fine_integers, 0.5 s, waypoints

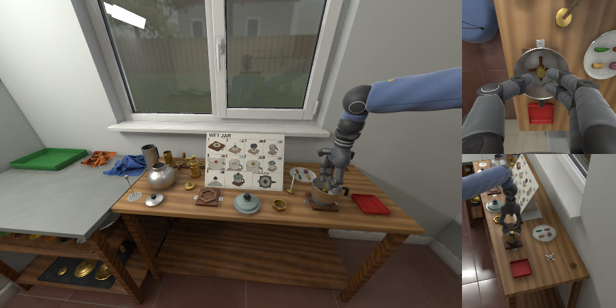R 595 -542 133, -1 0 -100, 94 -34 -1, 24, tips 0 -24 177, 15 23 178, -15 23 178. Base. Camera 143 -24 577, 86 -15 -49, -17 -98 -1
59475,-54188,13304,-25718,-17991,156,2402,0,-2400,17669,1517,2254,17794,-1517,2251,17785,0,0,0

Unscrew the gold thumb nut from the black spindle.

59680,-54248,9247,-26216,-17270,145,2463,0,-2431,17679,1517,2292,17805,-1517,2313,17795,3,1,2
